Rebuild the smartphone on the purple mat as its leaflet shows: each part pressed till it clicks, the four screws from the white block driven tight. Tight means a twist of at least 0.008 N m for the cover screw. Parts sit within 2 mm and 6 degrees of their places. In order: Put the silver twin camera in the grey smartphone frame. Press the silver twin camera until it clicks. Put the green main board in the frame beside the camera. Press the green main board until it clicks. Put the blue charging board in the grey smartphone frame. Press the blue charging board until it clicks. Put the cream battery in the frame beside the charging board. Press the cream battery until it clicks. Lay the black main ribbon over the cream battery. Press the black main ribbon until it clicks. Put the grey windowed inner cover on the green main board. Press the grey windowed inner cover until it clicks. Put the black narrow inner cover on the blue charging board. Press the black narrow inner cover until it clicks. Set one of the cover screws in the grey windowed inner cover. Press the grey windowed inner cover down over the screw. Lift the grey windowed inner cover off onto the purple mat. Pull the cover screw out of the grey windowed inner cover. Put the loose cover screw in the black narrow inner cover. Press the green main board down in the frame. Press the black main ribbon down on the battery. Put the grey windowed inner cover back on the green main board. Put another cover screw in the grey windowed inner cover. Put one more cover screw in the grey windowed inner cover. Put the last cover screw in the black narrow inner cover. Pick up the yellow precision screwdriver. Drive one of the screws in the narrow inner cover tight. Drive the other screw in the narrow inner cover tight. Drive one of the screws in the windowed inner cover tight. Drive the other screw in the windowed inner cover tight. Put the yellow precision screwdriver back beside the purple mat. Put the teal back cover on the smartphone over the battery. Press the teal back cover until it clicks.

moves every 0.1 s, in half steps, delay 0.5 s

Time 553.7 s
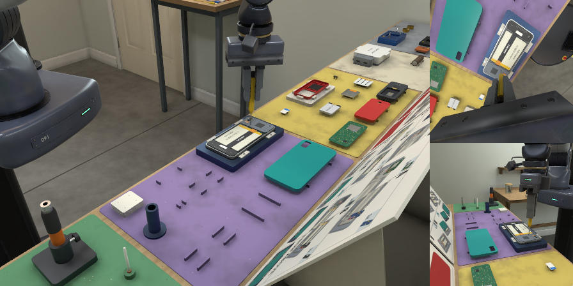C534 R519590433500600500400500500011e456476426

R499500496500614500500
R499500496500614500500
R497500497500614500500
R497500497499614498500
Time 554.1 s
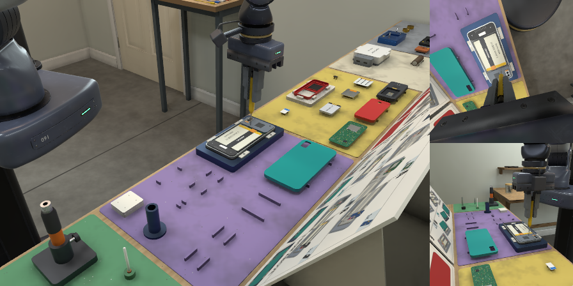C534 R520590432500600500436500577011e456476425

R497500497499614498500
R495500497500614500500
R495500497502616499500
R495500497502616499500
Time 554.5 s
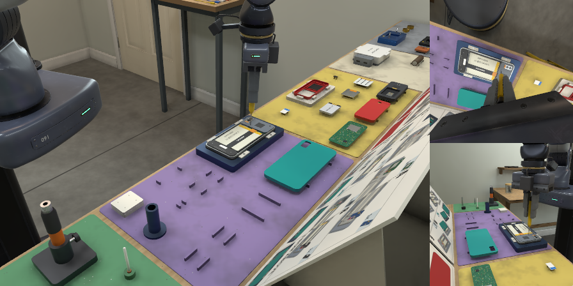C534 R520590432499600500519500598011e456477425

R496500499500616500500
R496500501500614500500
R496500501500614500500
R496500501500614500500
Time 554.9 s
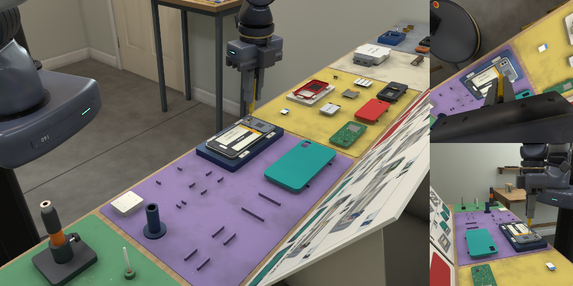C534 R520590432500600500587500549011e456476425

R496500501500614500500
R496500501500608500500
R498500501500566500500
R498500501500522500500
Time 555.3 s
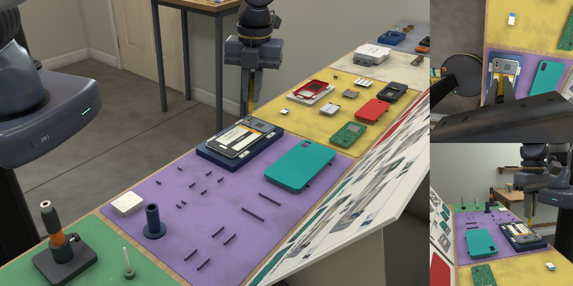C534 R519590432500600500593500463011e456476425

hold
hold
R497500499
hold
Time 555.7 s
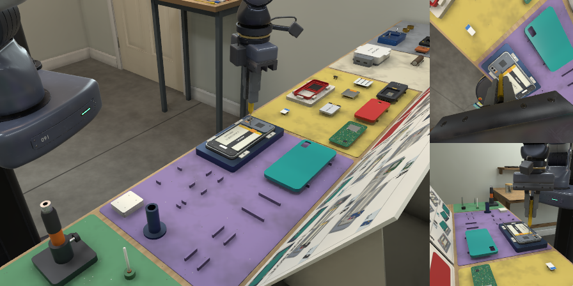C534 R519590432500600500538500408011e456476425

hold
R497498499500500500500
R497496499500492500500
R499496498500450500500
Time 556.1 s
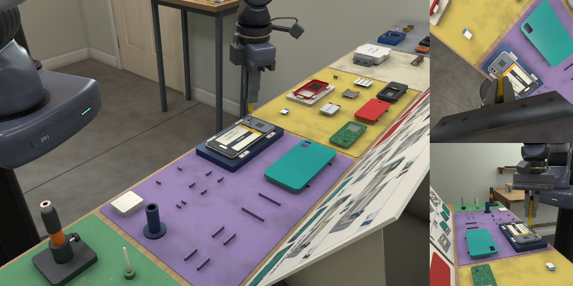C534 R519590432500600500534500406011e456476425

R499496498500408500500
R499498496500388500500
R501498496500384500500
R501498497500384500500
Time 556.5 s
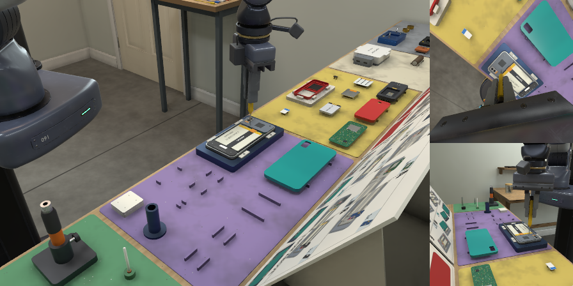C534 R519590432500600500535500406011e455476425

R499498498500386500500
R499498498500386500500
R499498498500384500500
R500498500501384502500
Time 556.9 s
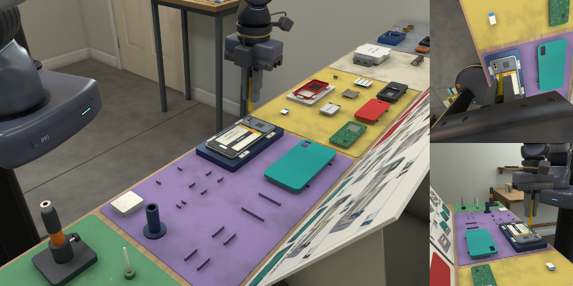C534 R519590432500600500587500450011e455476425

R500498500501386502500
R500498500500386500500
R500498500500384500500
R499498503500384500500
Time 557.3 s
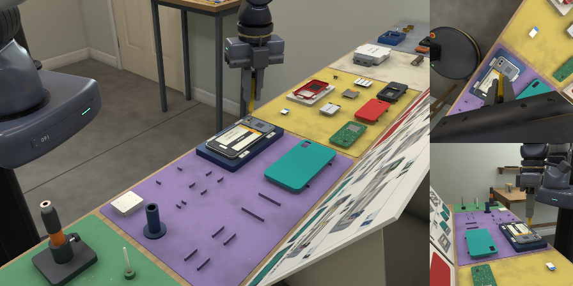C534 R519590431500600500594500534011e456476425

R499500503500386500500
R498498501500384500500
R498498501500384500500
R496498501500386500500
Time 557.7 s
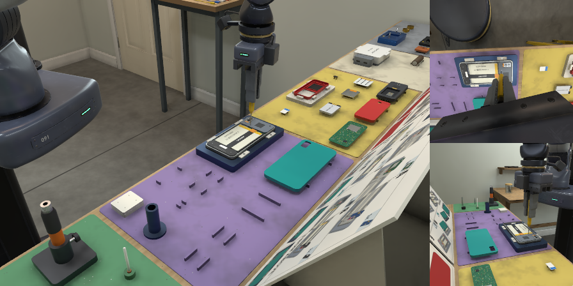C534 R520590432500600500534500594011e456476425

R496498501500384500500
R496498499500384500500
R496498499500384500500
R496498499500384500500
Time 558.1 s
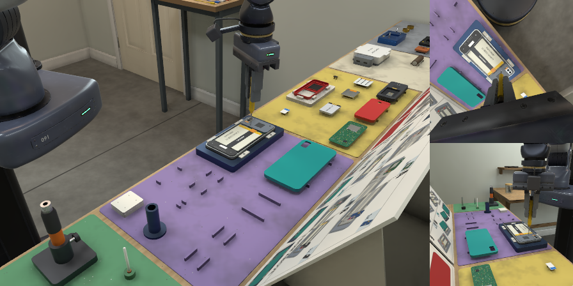C534 R520590432500600500449500586011e456476425

R496498499500386500500
R496500499500384500500
R495498497500384500500
R495498497500384500500
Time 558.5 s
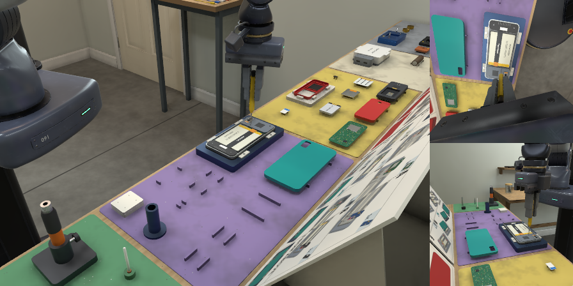C534 R520590433500600500401500515011e456476425

R497498497500394500500
R497498499500436500500
R497498499500478500500
hold
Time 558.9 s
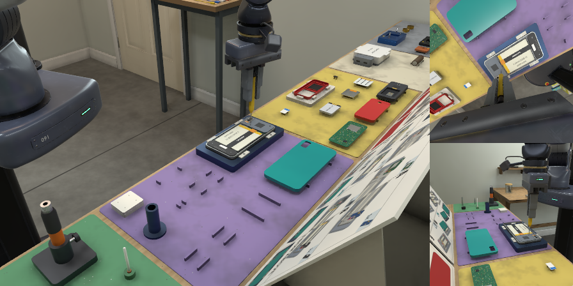C534 R519590433500600500426500433011e456476425

hold
R499498498
hold
hold
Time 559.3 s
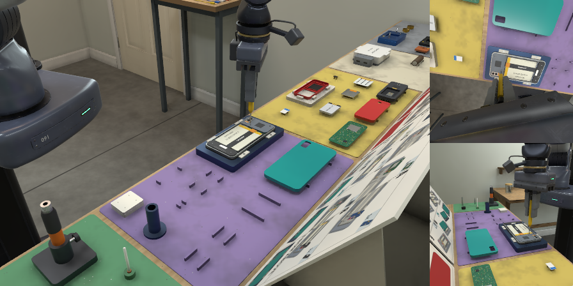C534 R519590432500600500478500402011e455476425

hold
R497502499
hold
R497502499
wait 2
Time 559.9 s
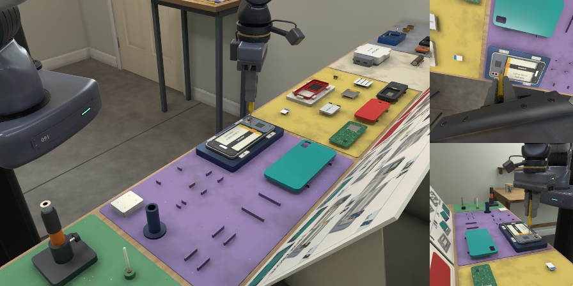C534 R519590432500600500479500402011e455476425

R500500500500548500500
R500500500500598500500
R500500500499614498500
R500500500499614498500
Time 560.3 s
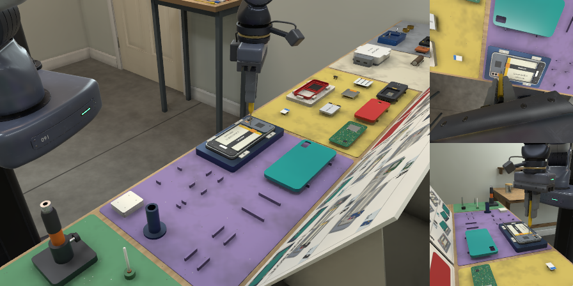C534 R519590432500600500479500402011e456476425

R500500500502614499500
R500500500502616499500
R499500498500616500500
R499500498500616500500
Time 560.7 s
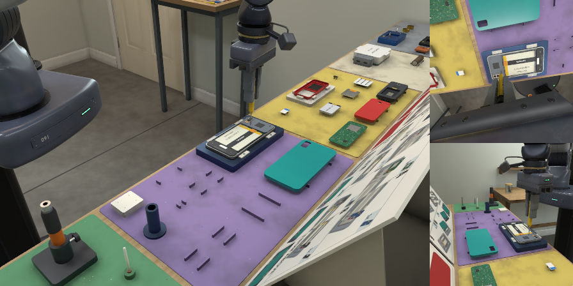C534 R519590432500600500436500423011e456476425

R499500498500614500500
R499500498500616500500
R499500498500616500500
R499500496502614499500
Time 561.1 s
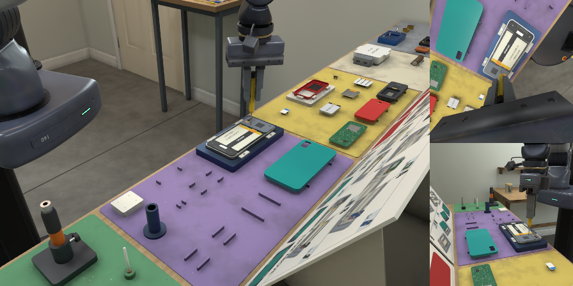C534 R520590433500600500400500500011e456476425

R499500496501614497500
R499500496499616498500
R499500496500614500500
R497500497500614500500
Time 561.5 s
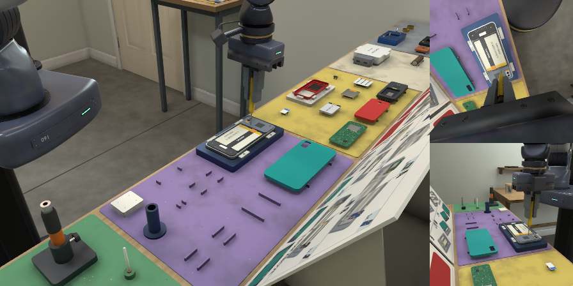C534 R520590432500600499436500577011e456477425

R497500497499614498500
R497500499499616498500
R497500499501614497500
R497500499501616497500
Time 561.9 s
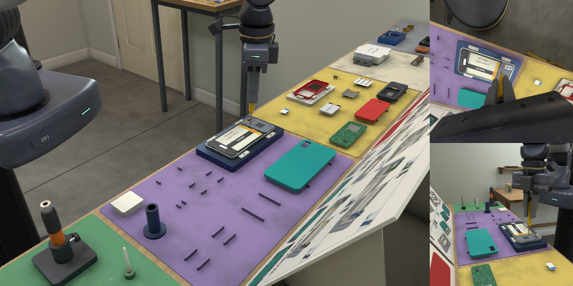C534 R520590432500600500519501598011e456477425

R496500499500616500500
R496500499500616500500
R496500499500614500500
R496500501500614500500
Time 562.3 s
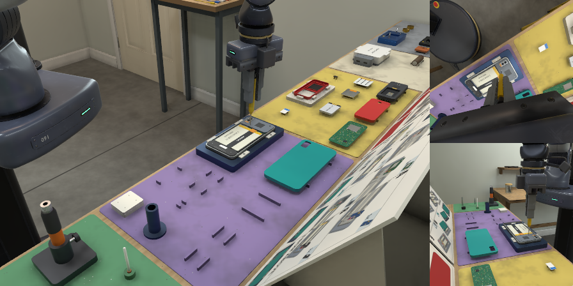C534 R520590431499600500587501549011e456476425

R496500501499614498500
R496500501499606498500
R498500501502566499500
R500500500500522500500
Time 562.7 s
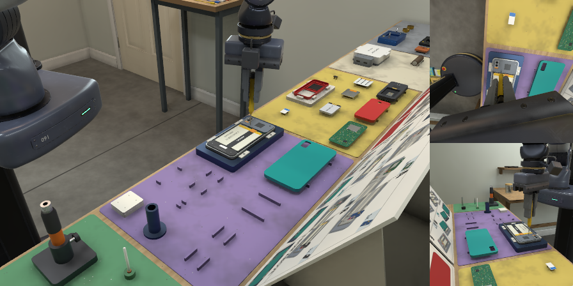C534 R519590431500600500593500463011e456476425

R497500499500504500500
R497500499
hold
hold
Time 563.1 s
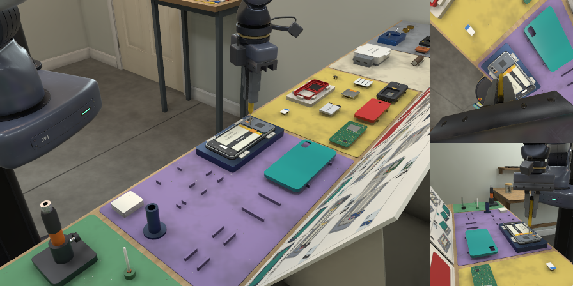C534 R519591432500600500538500408011e456476425

R499498498
R499496498500492500500
R499496498500450500500
R499496498500408500500
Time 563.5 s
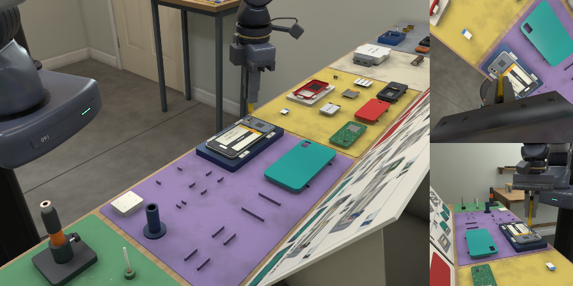C534 R519591432500600500534500406011e456476425

R499498498500390500500
R499498496500384500500
R499498496500384500500
R499498498502384499500
R500498500500384500500
